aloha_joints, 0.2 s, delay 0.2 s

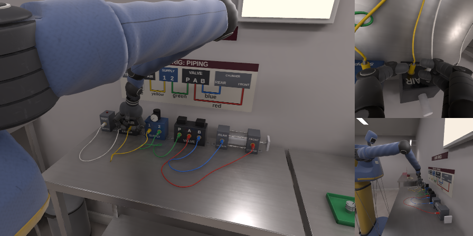R joints 97 26 -122 97 -40 -5 62, 843 -19 61, 24 28 -93, -16 96 25, 23, tips 0 -23 158, 15 22 160, -15 22 160. Torso joints 863. Base. Camera -143 -530 636, 88 23 -43, 25 -97 1
[1.686, 0.448, -2.134, 1.687, -0.697, -0.087, 1.088, 0.15, 0.000, -0.023, 0.158, 0.015, 0.022, 0.160, -0.015, 0.022, 0.160, 0.863, 0.000, 0.000, 0.000]

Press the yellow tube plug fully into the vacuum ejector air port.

[1.671, 0.438, -2.134, 1.666, -0.691, -0.088, 1.079, 0.15, 0.000, -0.024, 0.159, 0.015, 0.023, 0.160, -0.015, 0.021, 0.160, 0.863, 0.000, 0.000, 0.000]
